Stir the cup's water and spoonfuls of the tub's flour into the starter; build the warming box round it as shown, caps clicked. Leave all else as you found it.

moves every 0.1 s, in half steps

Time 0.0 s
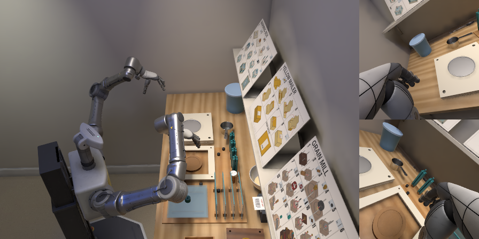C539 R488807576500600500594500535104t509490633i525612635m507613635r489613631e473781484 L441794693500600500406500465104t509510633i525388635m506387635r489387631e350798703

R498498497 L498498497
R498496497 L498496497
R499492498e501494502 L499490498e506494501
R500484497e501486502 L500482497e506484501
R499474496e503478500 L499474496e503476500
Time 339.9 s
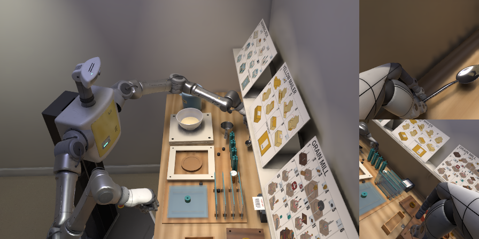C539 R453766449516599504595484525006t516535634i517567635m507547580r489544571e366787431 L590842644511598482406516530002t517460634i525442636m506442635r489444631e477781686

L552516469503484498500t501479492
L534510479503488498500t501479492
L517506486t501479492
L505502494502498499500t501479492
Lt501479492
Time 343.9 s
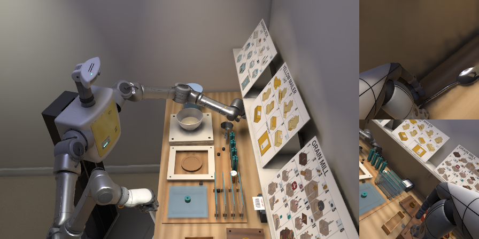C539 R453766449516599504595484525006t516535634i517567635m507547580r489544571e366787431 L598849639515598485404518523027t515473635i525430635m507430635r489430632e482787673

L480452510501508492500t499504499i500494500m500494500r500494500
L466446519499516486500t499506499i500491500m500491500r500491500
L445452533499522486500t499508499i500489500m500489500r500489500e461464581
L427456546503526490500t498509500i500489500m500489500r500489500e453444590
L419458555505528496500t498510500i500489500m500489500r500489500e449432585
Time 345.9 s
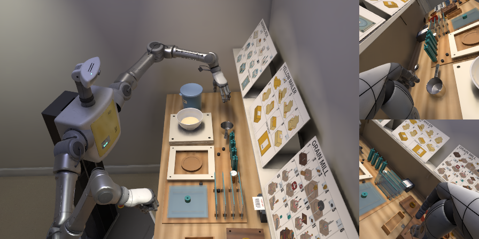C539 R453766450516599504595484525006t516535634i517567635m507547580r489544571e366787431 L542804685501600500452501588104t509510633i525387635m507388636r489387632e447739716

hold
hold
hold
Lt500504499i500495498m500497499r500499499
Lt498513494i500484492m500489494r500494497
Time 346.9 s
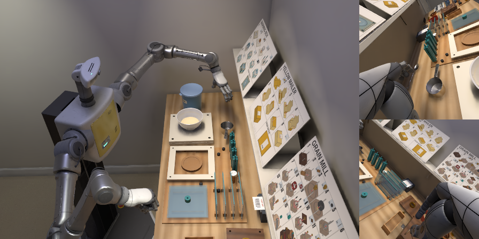C539 R453766450516599504595484525006t516535634i517567635m507547580r489544571e366787431 L542804686500600500452501588104t506537617i525359614m507362616r489363615e447739716

Lm500496497r500495495
hold
Le501516502
Le501534504
Le499548506
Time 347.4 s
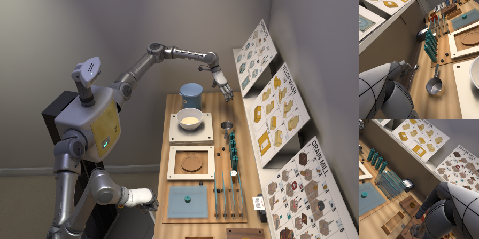C539 R453766450516599504595484525006t516535634i517567635m507547580r489544571e366787431 L542804685500600499452501588104t506539615i525357612m506357612r489357608e447742717

Le499562506
Le501566504
Re504500502 Le504572499
Le509578493
Le510582487
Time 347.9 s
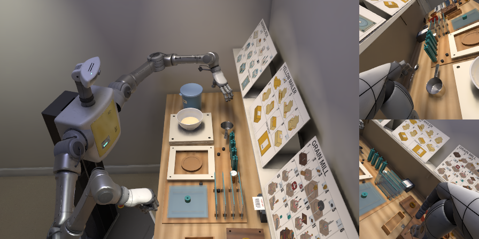C539 R453766450516599504595484525006t516535634i517567635m507547580r489544571e366787432 L542804686500600499452501588104t506539615i525357612m506357612r489357608e446760718

Le512562486
hold
hold
hold
L482496509501504502500
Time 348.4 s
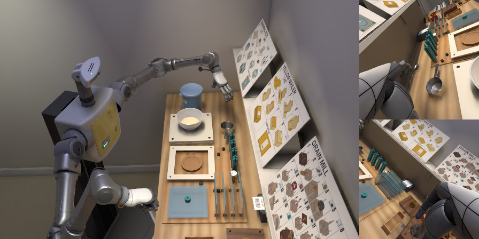C539 R453766450516599504595484525006t516535634i517567635m507547580r489544571e366787432 L542804686500600500452501588104t506539615i525357612m506357612r489357608e447767716

L466496524500508500500
L448498541500510500500
L434498552500514500500
L424496559500518500500
L416498565501518502500
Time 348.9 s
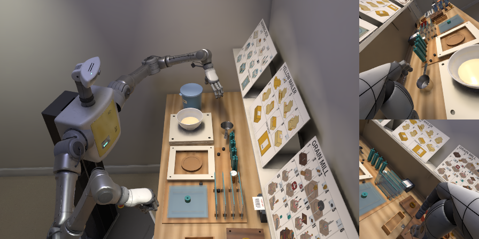C539 R453766450516599504595483525006t516535634i517567635m507547580r489544571e366787432 L530804696501600500460501592104t506539615i525357612m506357612r489357608e435766722

L413498568500518503500
L413498568500520503500
L415498566500520503500
L418500564502518503500
L431510554502516503500
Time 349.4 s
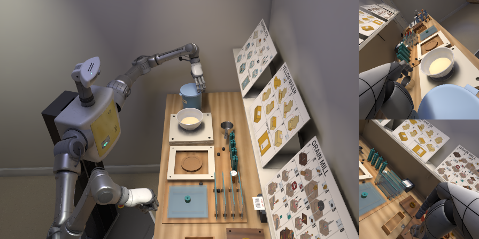C539 R453766450516599504595483525006t516535634i517567635m507547580r489544571e366787432 L505804716501600500479501598104t506539615i525357612m506357612r489357608e419768727

L445520540501512504500
L467526523500508503500
L486526508
L496516501
hold
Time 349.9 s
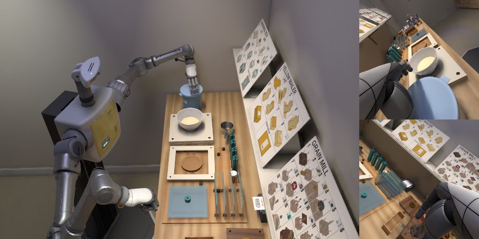C539 R453766450516599504595484525006t516535634i517567635m507547580r489544571e366787432 L498809722500600499485501599104t506539615i525357612m506357612r489357608e415772727

hold
hold
L497508500
L499522498
L499530498500502500500
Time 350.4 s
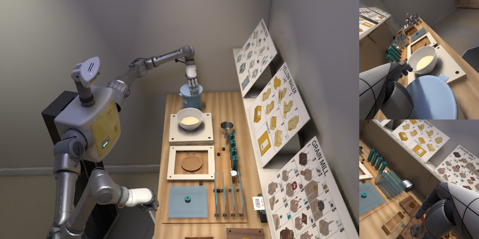C539 R453766450516599504595484525006t516535634i517567635m507547580r489544571e366787432 L498812722500600500485500599104t506539615i525357612m506357612r489357608e415773727

L499530498
L497524500
L497516500
L496508498
hold
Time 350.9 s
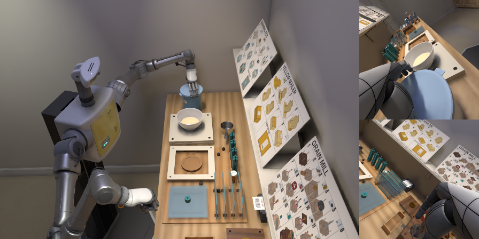C539 R453766450516599504595484525006t516535634i517567635m507547580r489544571e366787432 L498818722500600500486500599104t506539614i525357612m506357612r489357608e415776726

hold
Li500502502m500502502r500502502
Lt500497502i500505505m500505505r500505505
Li500505505m500505505r500505505
Li500505505m500505505r500505505
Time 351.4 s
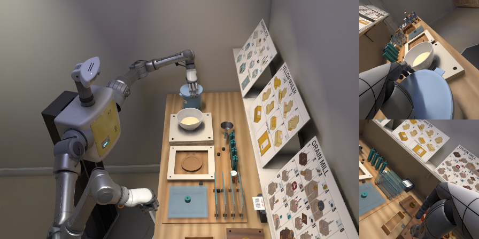C539 R453766450516599504595484525006t516535634i517567635m507547580r489544571e366787432 L498818722500600500486500599104t506539615i525361615m506360616r489360612e415776726

Lt500496503i500505505m500505505r500505505
Li500505505m500506505r500505505
Lt500495503i500506505m500506505r500506505
Li500502501m500501500r500506505
Lr500506504
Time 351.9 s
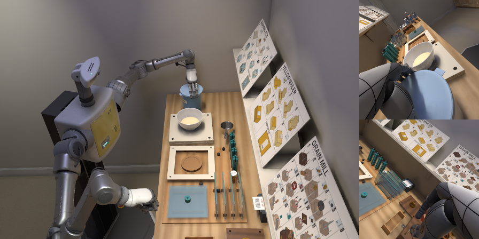C539 R453766450516599504595484525006t516535634i517567635m507547580r489544571e366787432 L498818722500600500486500599104t506539615i525366621m506366622r489368619e415775726

Lt501494504r500504502
Lr500501500
hold
hold
hold
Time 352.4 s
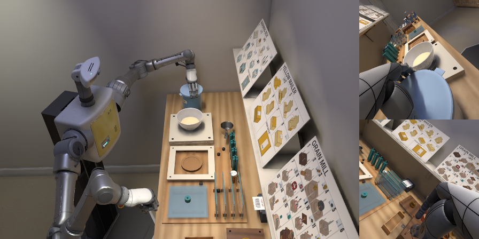C539 R453766450516599504595484525006t516535634i517567635m507547580r489544571e366787432 L498818722500600501486499599104t506538616i525366620m506365621r489369620e415775726

hold
Lt500497502i500503502m500502501
Lt499492505i500506503m500504501r500503501
Lt499487509i500510505m500506502r500504502
Lt498485510i499510505m500506502
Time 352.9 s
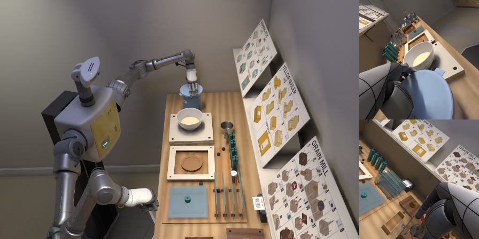C539 R453766450516599504595484525006t516535634i517567635m507547580r489544571e366787432 L498818722500600501486499599104t506538616i525367621m506366621r489369620e415775726

Lt498485509r500503501
Lt499490506i499506503m500503501
Lt499495503i500503501m500501500r500501501
Lt499496502i500502501r500501500
L497502500497498500500
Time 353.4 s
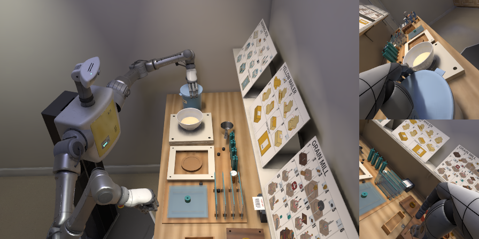C539 R453766449516599504595484525006t516535634i517567635m507547580r489544571e366787432 L498818722500600501486499599104t506537616i525368621m506367621r489370620e415775726

L497502500497494500500
L497502500497486500500t499495504r500501500
L496502498497478500500t499494504i500503502
L496502498497472500500t499493505i499504502m500502501
L496502498497468500500t499495503i499503501r500499500
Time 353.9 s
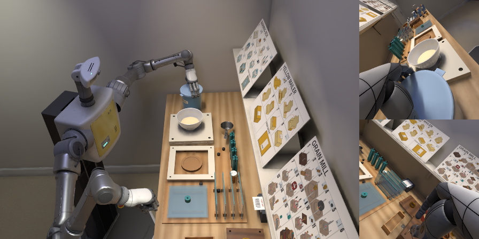C539 R453766450516599504595484525006t516535634i517567635m507547580r489544571e366787432 L498818722500600501471499596104t506538616i525368621m506367621r489370620e411777726

L498502497497464500500
L498502497499462498500
L498502497499462498500
L498502497498462497500
L499502498498462497500t499495504i500502502r500501501
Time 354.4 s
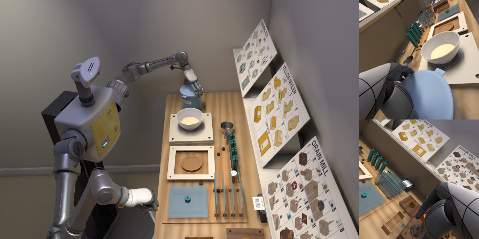C539 R453766449516599504595484525006t516535634i517567635m507547580r489544571e366787432 L498818721500600501441499580104t506538616i525368621m506367621r489369620e402780726

L499502498497462500500t499494504
L498502497497462500500t499495504
L498502497499464498500t499495503r500502501
L498502497499464498500e468506497
L499502498498462497500
